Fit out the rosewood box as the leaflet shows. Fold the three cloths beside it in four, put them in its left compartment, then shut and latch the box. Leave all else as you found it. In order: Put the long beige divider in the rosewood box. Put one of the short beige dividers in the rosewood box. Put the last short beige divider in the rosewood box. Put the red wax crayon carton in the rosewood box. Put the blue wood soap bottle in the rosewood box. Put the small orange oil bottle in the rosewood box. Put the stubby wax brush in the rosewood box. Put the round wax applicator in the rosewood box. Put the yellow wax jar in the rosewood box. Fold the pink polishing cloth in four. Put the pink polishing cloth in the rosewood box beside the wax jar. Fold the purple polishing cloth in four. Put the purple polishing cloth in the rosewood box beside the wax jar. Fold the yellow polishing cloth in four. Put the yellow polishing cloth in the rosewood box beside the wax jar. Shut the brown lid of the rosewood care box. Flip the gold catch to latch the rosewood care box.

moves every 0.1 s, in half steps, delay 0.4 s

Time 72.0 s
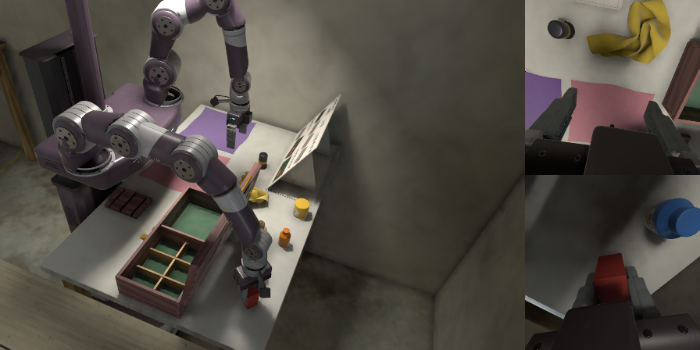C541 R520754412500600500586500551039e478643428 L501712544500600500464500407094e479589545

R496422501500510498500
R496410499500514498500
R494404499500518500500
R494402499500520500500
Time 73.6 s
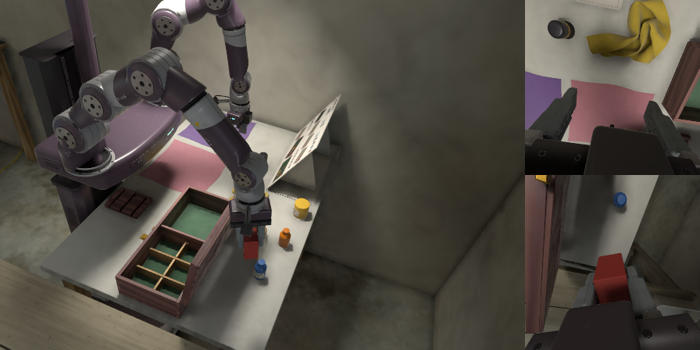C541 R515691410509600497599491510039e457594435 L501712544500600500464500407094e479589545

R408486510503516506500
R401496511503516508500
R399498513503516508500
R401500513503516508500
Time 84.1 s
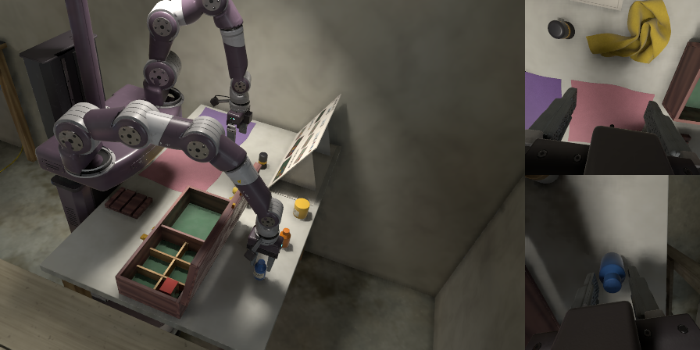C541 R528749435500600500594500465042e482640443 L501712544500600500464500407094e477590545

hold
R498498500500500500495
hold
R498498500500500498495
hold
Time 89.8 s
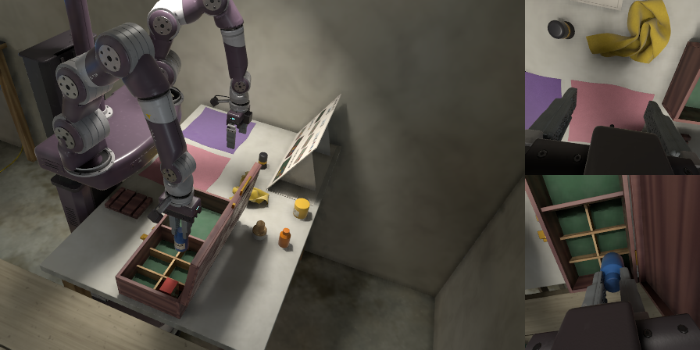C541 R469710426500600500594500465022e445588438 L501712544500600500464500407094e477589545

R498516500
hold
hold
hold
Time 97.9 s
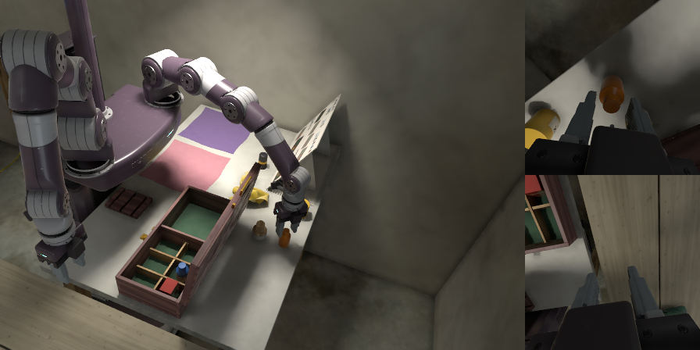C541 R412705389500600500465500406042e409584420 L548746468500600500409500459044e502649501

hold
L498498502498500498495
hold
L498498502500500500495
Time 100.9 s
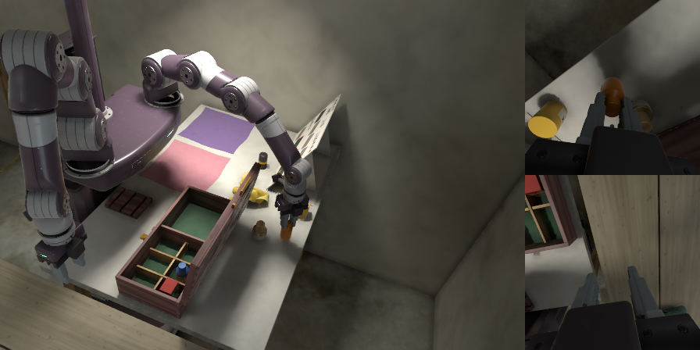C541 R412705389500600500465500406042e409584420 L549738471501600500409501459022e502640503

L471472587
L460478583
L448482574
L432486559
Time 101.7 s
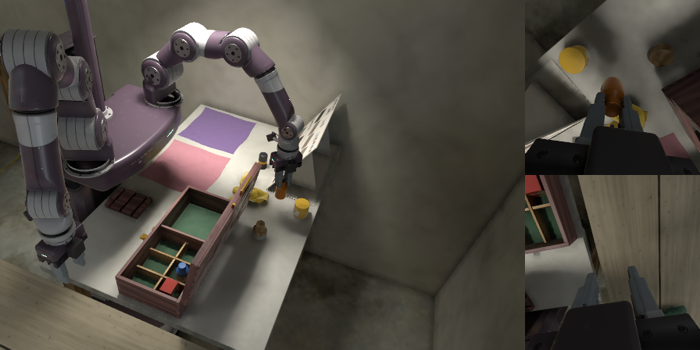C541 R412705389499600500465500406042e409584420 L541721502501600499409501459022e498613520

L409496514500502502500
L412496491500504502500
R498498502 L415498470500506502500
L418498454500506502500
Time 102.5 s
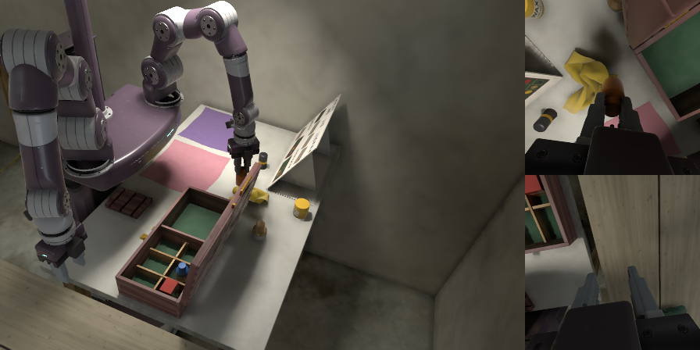C541 R412704390499600500465500406042e409584420 L506719508501600500408501461022e481598521

L454500420498510502500
L463502413498510502500
L470502407498510502500
L472502405498510500500
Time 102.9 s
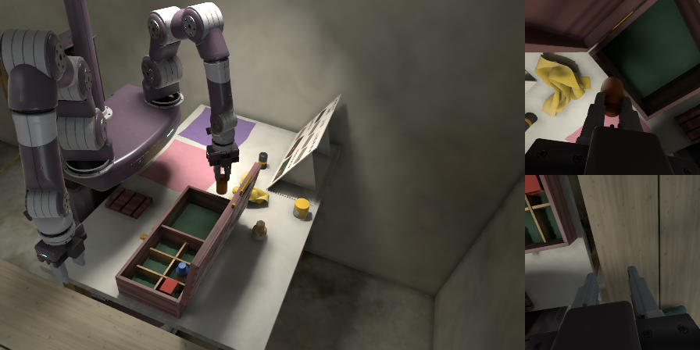C541 R412704389499600500465500406042e409584420 L490719496501600501406501466022e472597513

L472502407498510500500
L472502407496510501500
L474502407496510501500
L475508413498508500500
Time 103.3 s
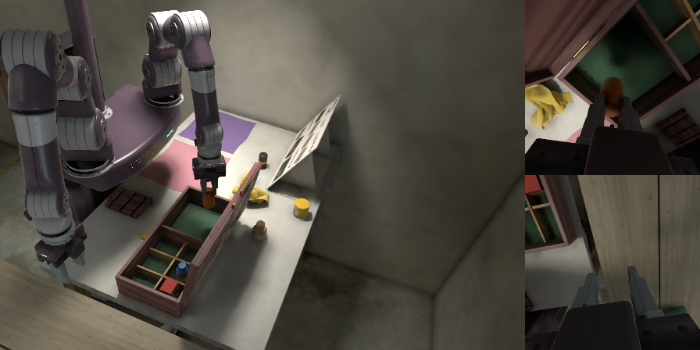C541 R412704389499600500465500406042e409584420 L482720478500600501404501473022e466600502

L480514422498506500500
L489522439498504500500
L495528456498504500500
L498526474498502500500
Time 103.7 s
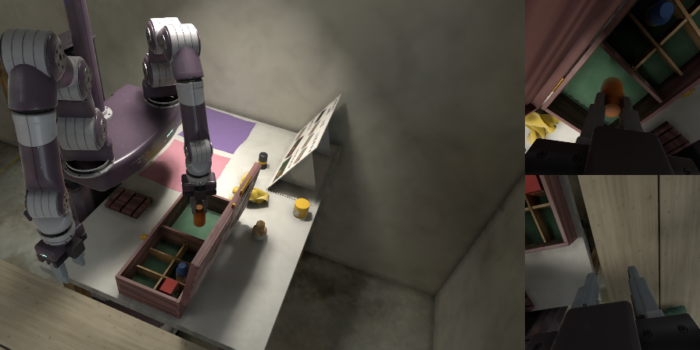C541 R412704389500600500465500406042e409584421 L477720459501600500402501480022e461605493

L500520486
hold
hold
hold
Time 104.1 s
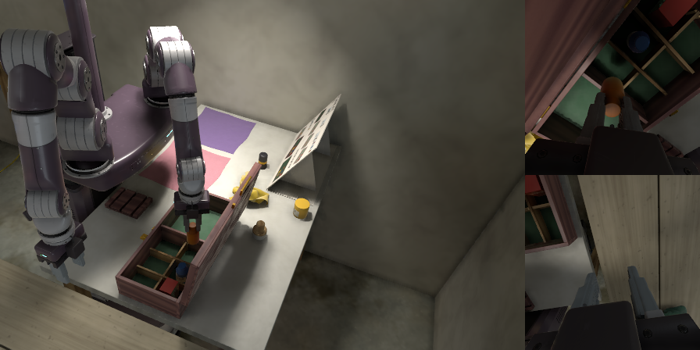C541 R412704389500600500465500406042e409584421 L475725446500600500401500483022e460613485

hold
L498504500
L498512500
L498522500
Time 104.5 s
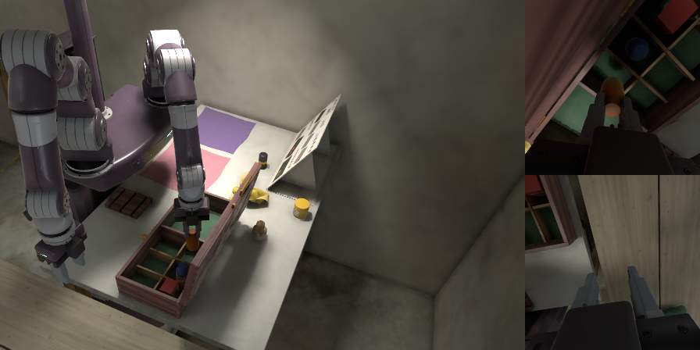C541 R412704389500600500465500406042e409584421 L475727444500600500401500483022e460616484

L498532500
L498540500
L498544502
L498544502
L500540502
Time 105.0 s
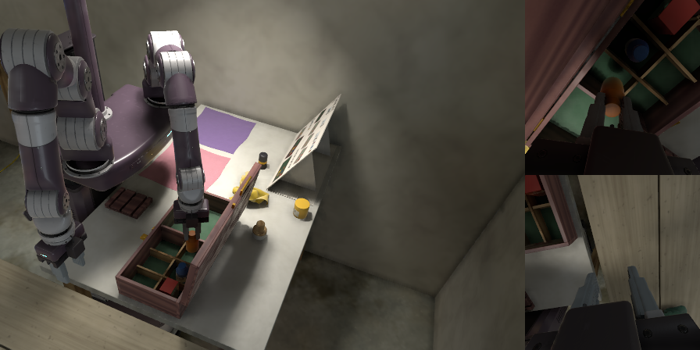C541 R412704389500600500465500406042e409584421 L475730443500600500401500483022e460618483

L501532504
L501524504
L498516502
L498510502
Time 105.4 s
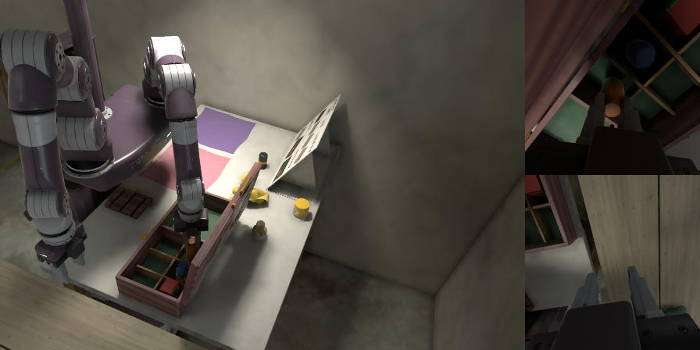C541 R412704389500600500465500406042e409584421 L474739443500600500401500483022e461625480

L498508502
hold
hold
hold
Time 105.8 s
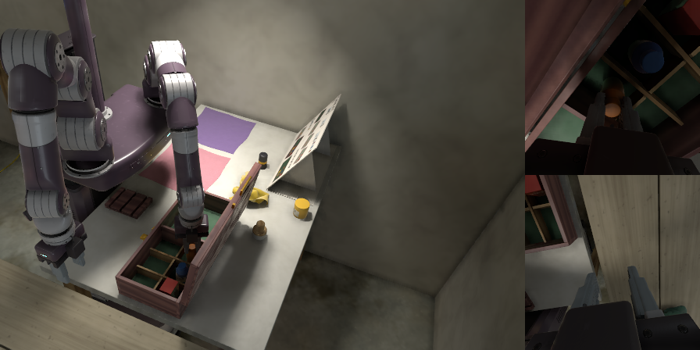C541 R412704389500600500465500406042e409584421 L475745443500600500401500483022e462630478

L498506502500500500514
L498504502
L498500502
L500492502
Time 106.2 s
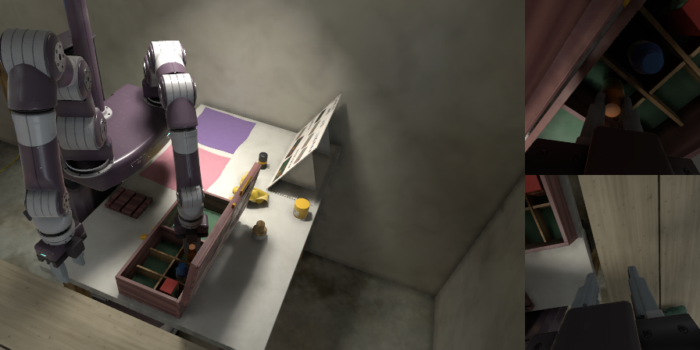C541 R412704390500600500465500406042e409584420 L475745443500600500401500483022e462630478

hold
hold
hold
hold
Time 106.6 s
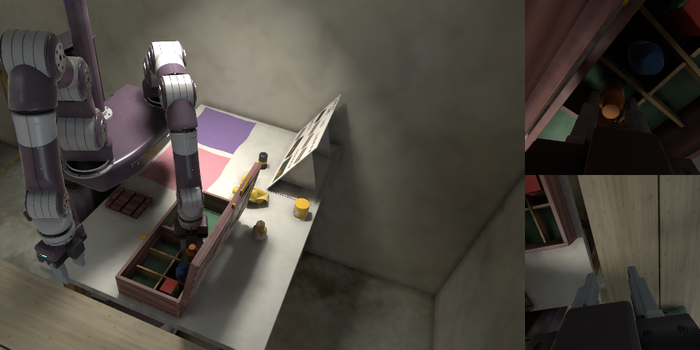C541 R412705389500600500465500406042e409584421 L474746443500600500401501483036e462630478

hold
L500490502
L499480504
L499466508
L500454514
L504442528
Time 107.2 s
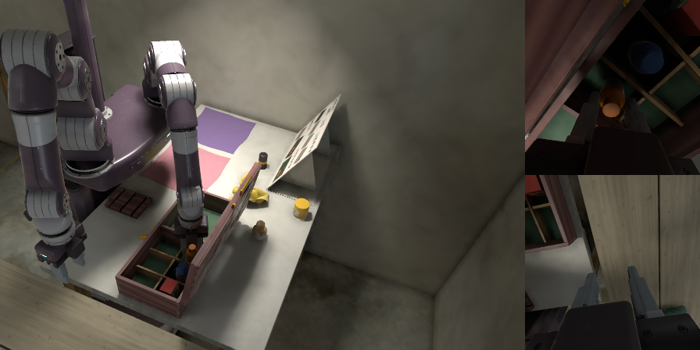C541 R412704389500600500465500406042e409584421 L474745443500600500401500483036e462630478

L507442545
L512454565
L518470580
L523486590502502502500
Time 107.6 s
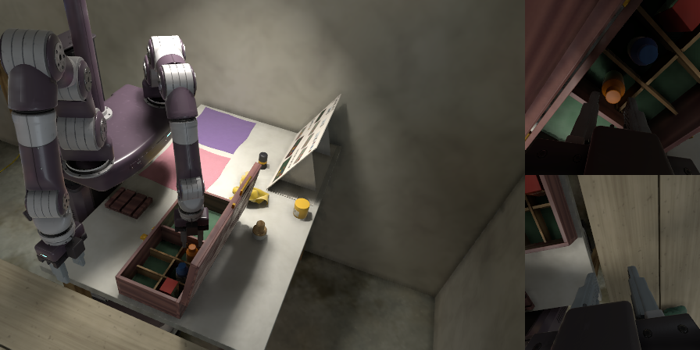C541 R412704389500600500465500406042e409584421 L475737445501600500401500483036e461624480

L525494585
L516498556500502500500
L506498525
hold
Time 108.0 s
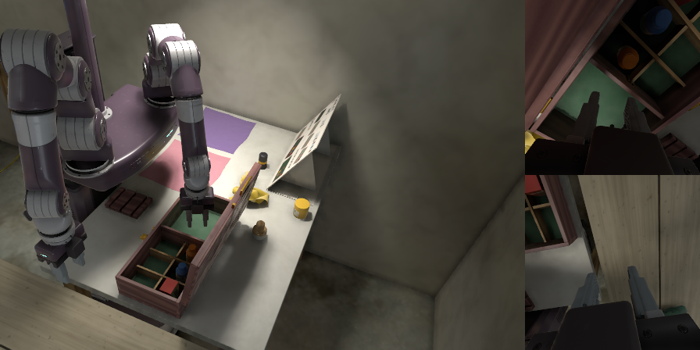C541 R412704390500600500465500406042e409584421 L477729458500600499401500484036e463612488

L498500502502500500500
hold
hold
hold
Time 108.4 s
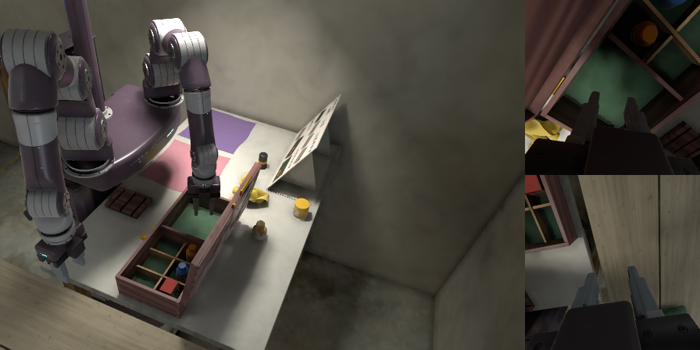C541 R412704390500600500465500406042e409584420 L480729468500600499401500485036e466609494

hold
hold
L500500500
hold
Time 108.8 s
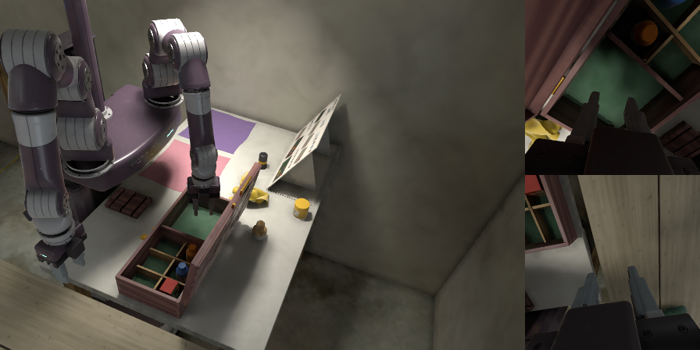C541 R412704389500600500465500406042e409584421 L480729468500600500401500485036e466609494

hold
L501498504
hold
L505498521500500500522
L516498556
L525496585500502500500
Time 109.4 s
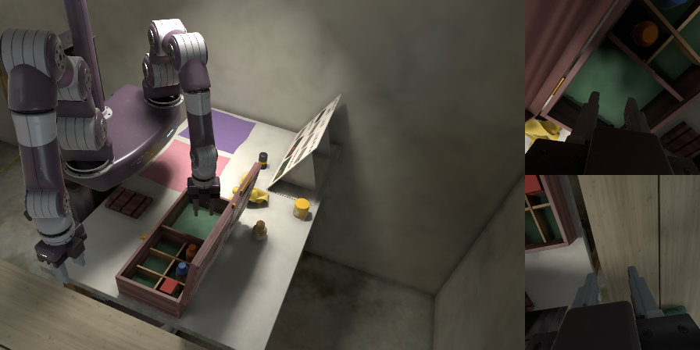C541 R412704389500600500465500406042e409584420 L480729467500600500401500485036e466609493

L528496595
L528496595
L528496593500502500500
L532498592
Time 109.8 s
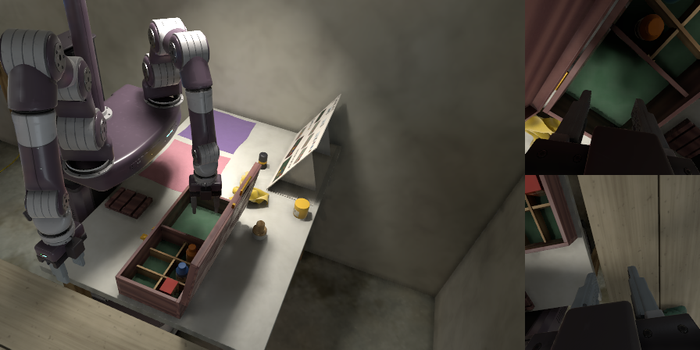C541 R412705389500600500465500406042e409584420 L482729472500600500401500485058e468608496

L536500590502504498500
L540502591
L544502589502504500500
L548504588502506500500
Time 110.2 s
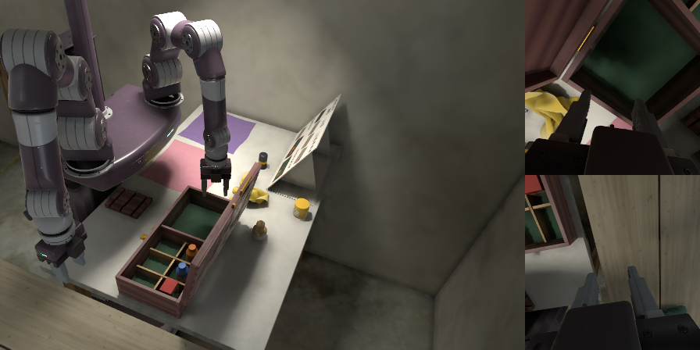C541 R412704390500600500465500406042e409584420 L488728492500600499401499486058e475605506

L548504588502506500500
L548504588502506500500
L548504588502506498500
L546506588502506498500
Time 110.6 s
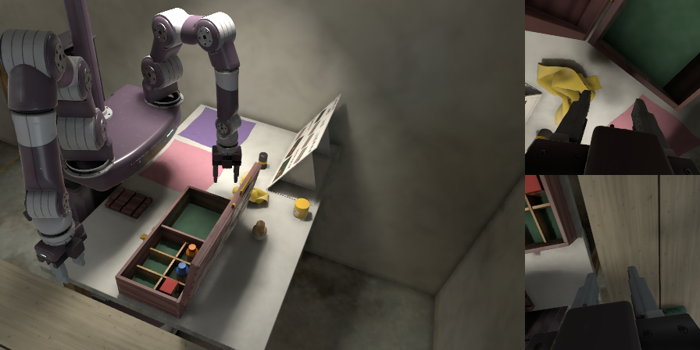C541 R412704389500600500465500406042e409584420 L496729509500600499401500489058e483604518

L546504588502504500500
L548504588502504500500
L548504588502506500500
L547506586502506498500
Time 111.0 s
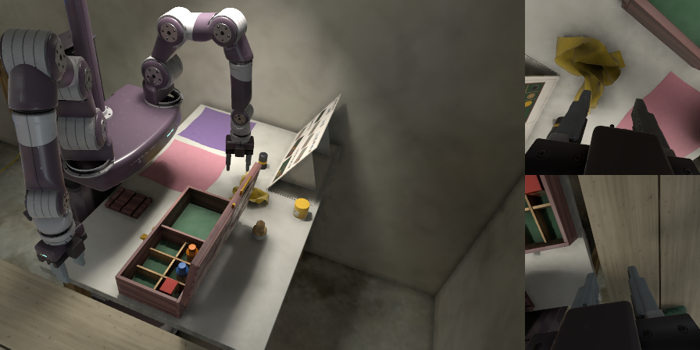C541 R412704390500600500465500406042e409584420 L505730527500600499400500494058e490605532

L545508584502506498500
L542512579
L539518571502502500500
L535524559
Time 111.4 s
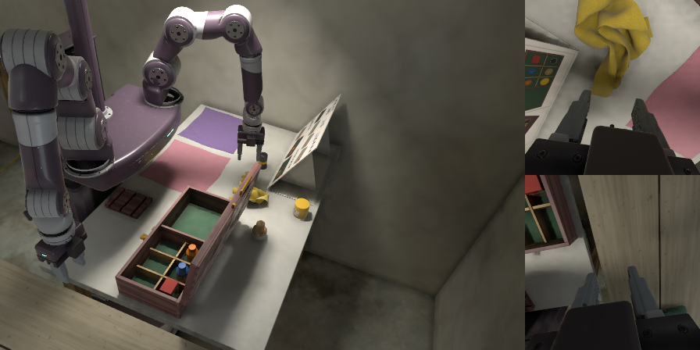C541 R412704390500600500465500406042e409584420 L515731544499600499400499497058e495608545

L530528552
L524526541
L516518528
L509510517
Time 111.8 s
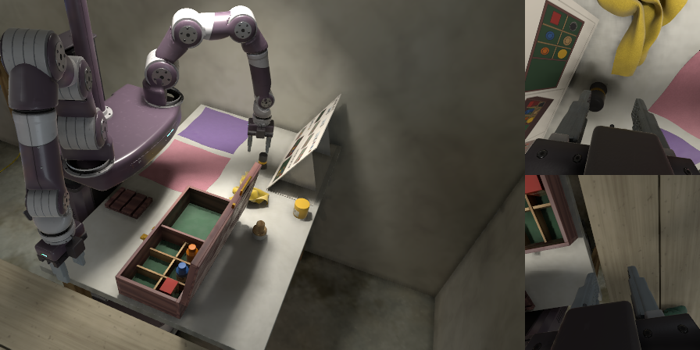C541 R412704390500600500465500406042e409584420 L524734560500600498400500500058e498612557

hold
L500498502
hold
hold
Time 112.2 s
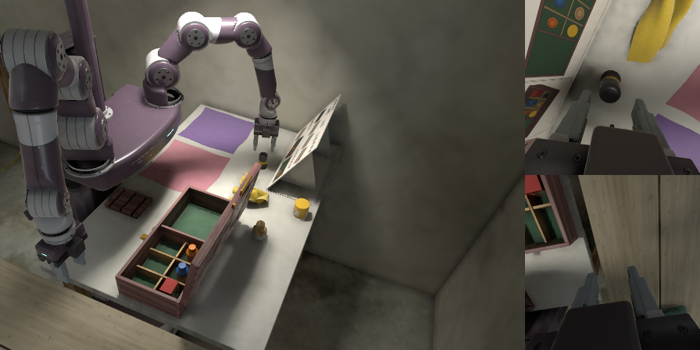C541 R412704390500600500465500406042e409584420 L529739569500600499400500500058e502619562

hold
hold
L498498498
hold
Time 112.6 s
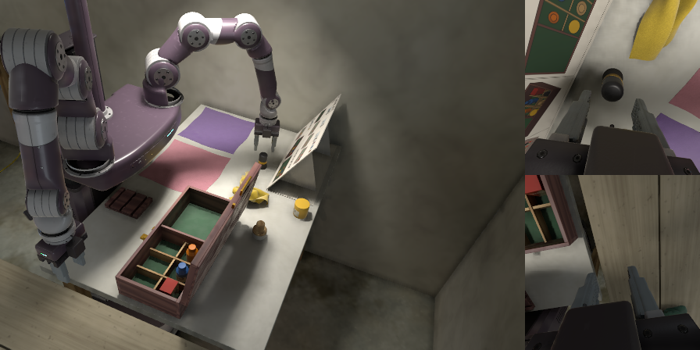C541 R412704390500600500465500406042e409584420 L530739570500600499400500500058e502619563

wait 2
L500504500
L500508500
L498516500
L498522500
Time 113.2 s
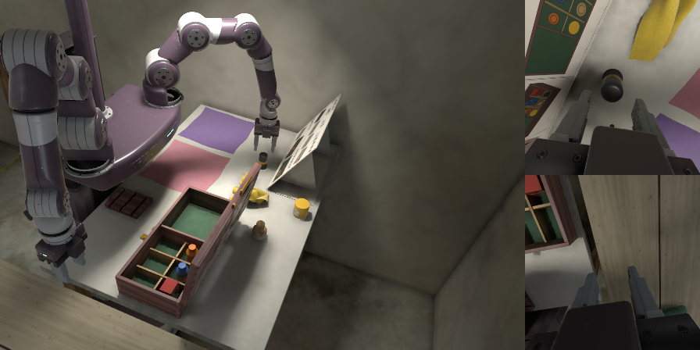C541 R412704390499600500465500406042e409584420 L529739569500600499400500500058e502619563

L498528500
L498530500
L498532500
L498530500
